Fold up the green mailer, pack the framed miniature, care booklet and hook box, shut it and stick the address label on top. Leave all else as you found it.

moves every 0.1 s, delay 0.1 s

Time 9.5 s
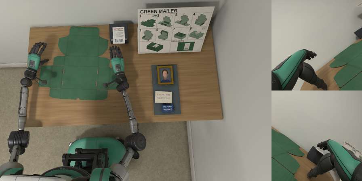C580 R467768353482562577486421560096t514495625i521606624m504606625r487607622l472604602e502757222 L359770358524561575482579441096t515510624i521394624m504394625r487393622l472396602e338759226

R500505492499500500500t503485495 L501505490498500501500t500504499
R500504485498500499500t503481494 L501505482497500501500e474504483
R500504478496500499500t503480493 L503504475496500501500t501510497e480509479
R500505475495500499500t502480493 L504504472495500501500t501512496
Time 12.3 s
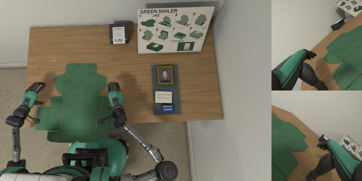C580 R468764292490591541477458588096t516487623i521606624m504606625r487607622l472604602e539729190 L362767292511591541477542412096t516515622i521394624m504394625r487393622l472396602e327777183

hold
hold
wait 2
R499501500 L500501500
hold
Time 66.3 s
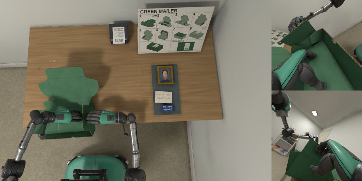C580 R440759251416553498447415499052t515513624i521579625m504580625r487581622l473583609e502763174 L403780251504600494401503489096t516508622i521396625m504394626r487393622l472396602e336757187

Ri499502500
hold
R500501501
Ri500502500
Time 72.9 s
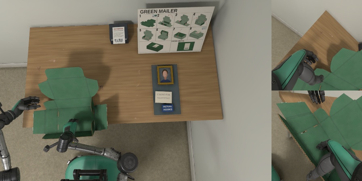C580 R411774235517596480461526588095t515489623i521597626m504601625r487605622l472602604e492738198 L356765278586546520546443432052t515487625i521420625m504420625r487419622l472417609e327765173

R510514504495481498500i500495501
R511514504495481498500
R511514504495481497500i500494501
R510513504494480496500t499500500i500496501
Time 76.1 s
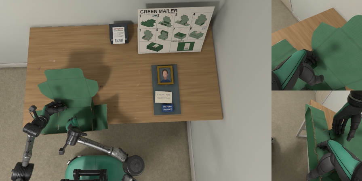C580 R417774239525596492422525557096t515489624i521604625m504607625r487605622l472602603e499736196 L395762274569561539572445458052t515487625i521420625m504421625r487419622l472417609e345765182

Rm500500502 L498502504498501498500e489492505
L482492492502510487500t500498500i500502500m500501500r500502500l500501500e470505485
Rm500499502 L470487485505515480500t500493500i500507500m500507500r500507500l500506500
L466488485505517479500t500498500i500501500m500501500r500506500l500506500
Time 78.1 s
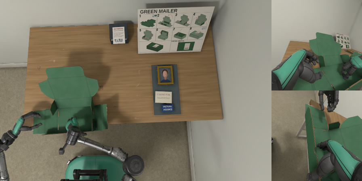C580 R416774240525596492422525557096t515492623i521604625m504606624r487605622l472602603e499736196 L362763251580557520499534406031t515476624i521430625m504430625r487430622l472428609e322774140

L492507484528512513500
Rm500495503 L492507485529511513500
L492507484528511513500
L493507483527511514500
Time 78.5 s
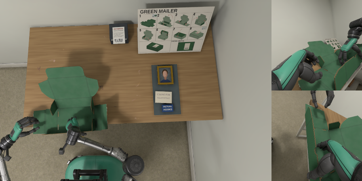C580 R416774240525596492422525557096t515494624i521604625m504606624r487605622l472602603e499736196 L358765244573560532476567429031t515476624i521430625m504430625r487430622l472428609e326777134

Rm500494504 L496508480523508514500
Rt500500499 L500508477518505514500
L502506482510503510500
Rt499500500
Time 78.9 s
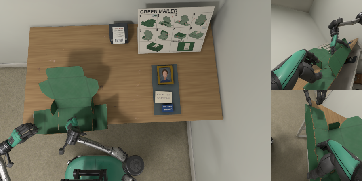C580 R416774240525596492422525557096t515494624i521604625m504605625r487605622l472602603e499736196 L356768235565561546455579459031t515476624i521430625m504430625r487430622l472428609e330779128

Rt500500501
hold
Rm501494502
L500501502500500500500
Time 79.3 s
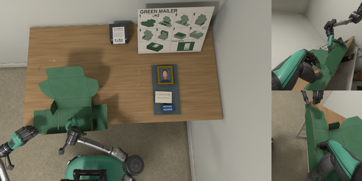C580 R416774240525597492422525557096t515493624i521604625m504605626r487605622l472602603e499736196 L356768233564562547452579462031t515476624i521430625m504430625r487430622l472428609e330778127

Rt500500499 L502502495500499502500
Rm501493502 L507505480501496507500
L512508468502493512500
Rt499500500 L516509463500491513500
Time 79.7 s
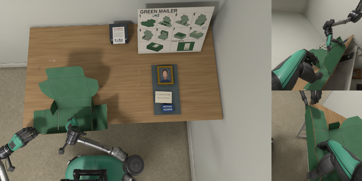C580 R416774240525596492422525557096t516493623i521604625m504605625r487605622l472602603e499736196 L357769230560564549449577461031t515476624i521430625m504430625r487430622l472428609e331778122

Rm500494503 L519509469499491511500
L523508483498493508500
L525508498499497505500e505496488
L523507511500502502500e495502508
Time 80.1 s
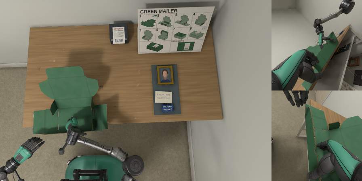C580 R416774240525596492422525557096t516493623i521604625m504606625r487605622l472602603e499736196 L364773217542572555443568454031t515476624i521430625m504430625r487430622l472428609e339774103

L518505521500507500500
L509503529501512500500
Rm501492503 L502501532501516501500
Rt500498501 L501501534501518502500r500499500
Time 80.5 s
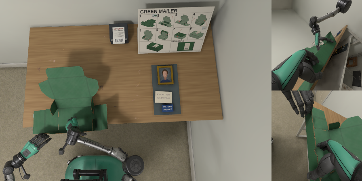C580 R416774240525596492422525557096t515493623i521604625m504605625r487605622l472602603e499736196 L371775224545572552438567460031t515476624i521430625m504430625r488430622l470427609e334777112

Rt500497500 L501498536502519503500l502500500
Rt500496500m501493504 L503496536502519503500
L507496533501520503500
L513496528501523505500m500498501
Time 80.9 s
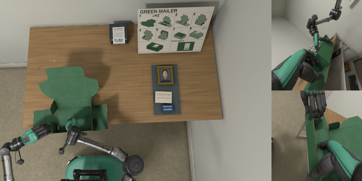C580 R416774240525596492422525557096t515491624i521604625m504605625r487605622l472602603e499736196 L372774237556573540427566481031t515477624i521430625m504431625r488430622l472427609e326777138

Rm501493503 L519496521501525507500
L523497512501524508500
L524498504501522508500
L521498497501518507500m500501500
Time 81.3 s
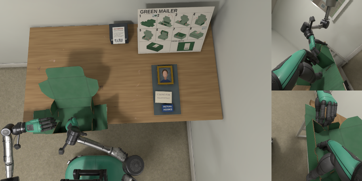C580 R416774240525597492422525557096t515489623i521604625m504605626r487605622l472602603e499736196 L379773245560578521420559508031t515477624i521431625m504429626r488429622l473427609e325770162

Rm500493502 L518498494501513506500i499498500
R505514497494500495500t499501500 L517499492501511505500
L512500494501507503500
L499501501500498500500
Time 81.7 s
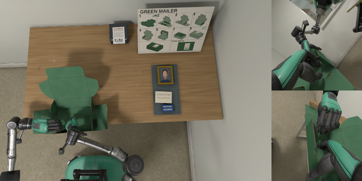C580 R416774240525597492422525557096t516489623i521604625m504605625r487605622l472602603e499736196 L387772242556582509419552528031t515477624i520430625m504430625r488429622l473427609e327767171

Rt499501500 L485501506498488495500
L473500508498479491500i501500501
L468498506497474490500t500504500i501495501m500495500r500496500l500496500
Rt499500500m501493502 L469493499496472492500t500510500i501488500m500490500r500490500l500491500
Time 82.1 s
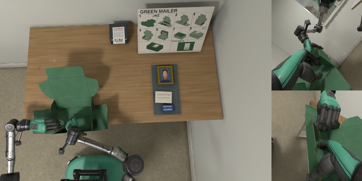C580 R416774240525597492422525557096t516490623i521604625m504605625r487605622l472602603e499736196 L382772244559579516419557515032t515477624i520429625m504430625r488429622l473427609e325769165

L475488499491475494500t500515500i500485499m500485500r500485500l500485500
L488485509483482496500t500518500i500484499m500483500r500483500l500486499
Rt499500499m502493503 L498484521475488497500t500517500i500485500m500483500r500483500l500487497
L504484528470492498500l500491497
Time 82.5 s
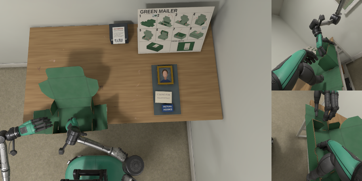C580 R416774240525596492422525557096t515490623i521604625m503605625r487605622l472602603e499736196 L372767245558577526425563479060t515490625i521414625m504416626r488415622l472412610e321771153

Rt499501499 L506484530467493498500
Rt500502500 L507484531467494498500
Rt500504501 L507485531467494498500
Rt500503501 L507486531467494498500
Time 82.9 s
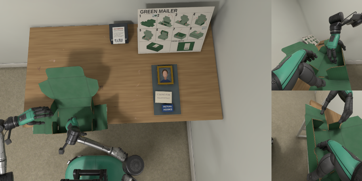C580 R416774240525596492422525557096t515491622i521604625m504605625r487605622l472602603e499736196 L374760255559580495431547446083t515502625i521404626m504404626r487404622l472403606e320763170

L505488526473495498500
L503493515485497499500
hold
Rm501492504
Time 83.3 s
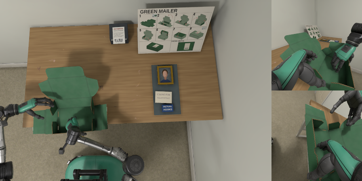C580 R416774240525596492422525557096t515493623i521604625m504605625r487605622l472602603e499736196 L376755264562572470436525427083t515502625i521404626m504404626r487404622l472403606e324753184

Rt500501500
hold
hold
L501501501
L502501501
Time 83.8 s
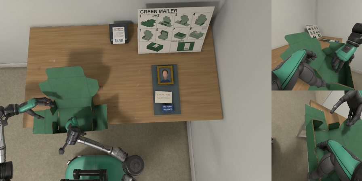C580 R416774240525597492422525557096t515494623i521604625m504605626r487605622l472602603e499736196 L376755264562572470436525427083t515502625i521404626m504404626r487404622l472403606e324753184

Rt501500500m501493502
L501501501
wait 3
Lt509495501i500495499m500498500
Lt539473498i501481493m500489499r500494499l500499499
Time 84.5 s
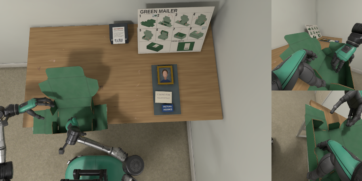C580 R416774240525596492422525557096t516493623i521604625m504605625r487605622l472602603e499736196 L376755264562572470436525427083t515502625i521404626m504404626r487404622l472403606e324753184

Rt499500501 Lt557446483i503467485m500467494r499485497l497493497
Lt548424464i505462476m500455485r497466487l492483489
Lt509420453i504474481m500458479r496461480l490478483
Rt499501500 Lt484442463i502487488m500480488r496470481l491481483
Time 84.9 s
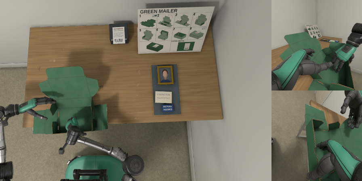C580 R416774240525596492422525557096t516492624i521604625m504605625r487605622l472602603e499736196 L376755264562572470436525427067t572454611i524372612m504373621r486387618l469396602e324753184

Lt484472481i501493493m500491492r498486489
Lt491490493m500495495r499494494l498496495
Lt494496498m500495495l499499498
Lt495498500l500500499
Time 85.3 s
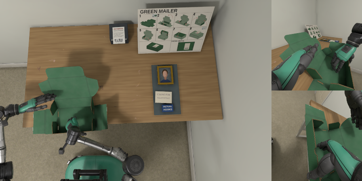C580 R416774240525596492422525557096t516493624i521604625m504605625r487605622l472602603e499736196 L376755264562572470436525427030t561399575i526357598m504350605r483357600l460377586e324753184

Lt496499500
hold
hold
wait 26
L510504486497498501500
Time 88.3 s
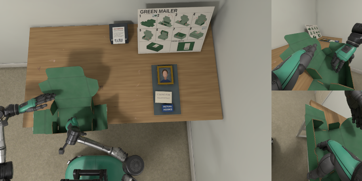C580 R416774240525597492422525557096t515493624i521604625m504605625r487605622l472602603e499736196 L376755264562572470436525427030t555396574i527356597m504347602r483355598l460377585e324753184

L519508474494497501500
L518514480494498501500
Rt500501500 L511519496
L505522502501500500500
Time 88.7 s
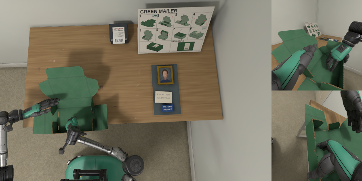C580 R416774240525596492422525557096t515493624i521604625m504605625r487605622l472602603e499736196 L382758256562572468438520424030t555396574i527356597m504347602r483355598l460377585e323758178

L501522499505502499500
L498520492512505497500
L496518487518508496500
L495518485522511496500
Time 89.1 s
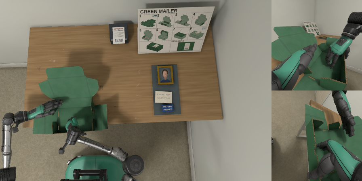C580 R416774240525596492422525557096t516494624i521604625m504605625r487605622l472602603e499736196 L382767255562573472436527428030t555396574i527356597m504347602r483355598l460377585e324762174

L494519486525513497500
L494519488525514498500
L495520490523513499500
L497520492517510500500
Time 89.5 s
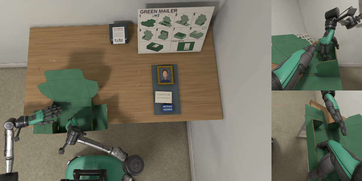C580 R416774240525596492422525557096t516494624i521604625m504605625r487605622l472602603e499736196 L380774249563577487427551454030t555396574i527356597m504347602r483355598l460377585e324768167

L499519493510506500500
L501518494506504501500l499501502
L502519495504503501500l498501502
R505514498 L502515498501502501500l498504505
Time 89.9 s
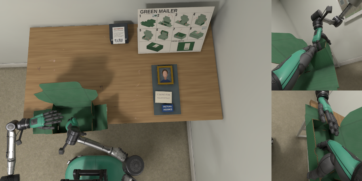C580 R416774240525596492422525557096t516494624i521604625m504605625r487605622l472602603e499736196 L379780246562578497424559474030t555396574i527356597m504347602r483355598l462374582e325770163

Rm502492503 L501511501l497504505
Rt499499500 Lt503501500l497505506
Rt499500500 Ll496505506
Ll496506507
Rm502491503 Ll495507508
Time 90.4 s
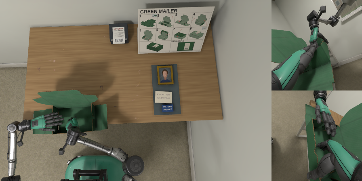C580 R416774239525596492422525557096t516493624i521604625m504606625r487605622l472602603e499736196 L379782245562578500423561479030t557397574i527356597m504347602r483355598l463374581e326771162

Lt501500501
Ll494507508
Rm503491503 Lt498499501l494507507
Rm503490503 Lt496499501l493507506
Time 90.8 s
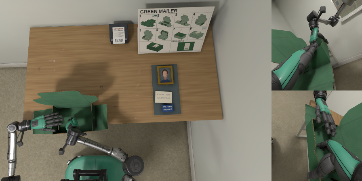C580 R416774239525596492422525557096t515494624i521604625m504606625r487605622l472602603e499736196 L379782245562578501423561480030t558397574i527356597m504347602r483355598l462375583e326771162

hold
Rt500499500 Ll493507506
Rt500496500 Lt499500500l494507507
Rt500496500
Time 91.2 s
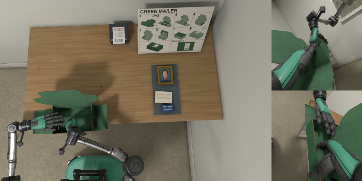C580 R416774240525596492422525557096t515493624i521604625m504606625r487605622l472602603e499736196 L379782245562579501423561480029t554396575i527356597m504347602r483355598l460377584e326771162

Rt500497500m502489503
Lt501500500l496507507
Rt500499500m502491503 Lt502500500
Rt500504501i500498501m501496501r500495500l500497501 L500510502492500501500
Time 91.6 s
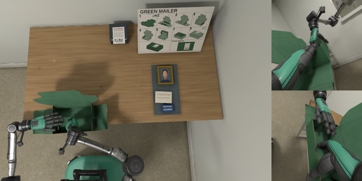C580 R417774239525596492422525557096t515488623i521604625m504606625r487605622l472602603e499736196 L379782245562579501423561480029t555396575i527356597m504347602r483355598l459377585e326771162

Rt500507502i500496501m500497501 L500510501l496507506
L501510501491499500500t501500500
Rt500502500i500499500m500498501r500498500 L501510501490499500500
Rt499502501i500498501m501494502r500496500l499500500 L501510501l496506505
